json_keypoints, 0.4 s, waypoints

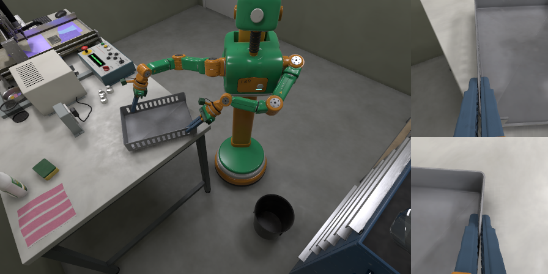R 149 -613 841, 26 -46 -85, -93 -36 -9, 4. L 297 -301 855, 28 -78 -56, -93 -36 4, 3. Camera 947 -127 1663, -60 -9 -80, -6 100 -7
{"right": {"points": [117.4, -557.8, 942.9, 160.0, -608.6, 842.2, 138.0, -617.3, 840.1]}, "left": {"points": [264.0, -206.8, 921.9, 286.5, -304.6, 855.1, 307.8, -296.4, 854.1]}}

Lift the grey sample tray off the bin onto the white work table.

{"right": {"points": [111.6, -560.0, 935.1, 159.3, -609.5, 836.2, 140.9, -617.4, 833.3]}, "left": {"points": [265.8, -207.3, 914.1, 292.3, -305.0, 848.9, 311.0, -297.3, 848.0]}}
